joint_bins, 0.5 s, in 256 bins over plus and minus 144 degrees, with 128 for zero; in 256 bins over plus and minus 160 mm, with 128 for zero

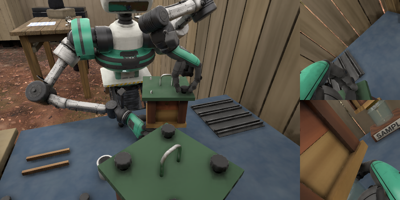R joints 39 46 -67 118 151 23 -22, 476 45 58, 17 96 -21, 99 -17 1, 79, tips 15 -3 124, 24 91 126, 6 90 125, -10 43 56, -22 42 51. L joints 135 10 -115 75 103 -111 136, 541 92 253, 0 -1 -100, -9 -100 1, 22, tips 15 -25 124, 24 -61 126, 7 -64 125, -10 -40 66, -21 -39 60. Torso joints 198. Base. Camera 994 -168 513, -82 26 -51, 30 95 0

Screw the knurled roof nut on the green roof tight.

128 128 128 128 128 128 128 170 128 128 128 128 128 128 128 128 128 128 128 128 128 128 128 132 141 130 148 116 146 100 10 129 114 125 127 133 126 127 136 126 128 128 126 129 128 126 128 128 128 128
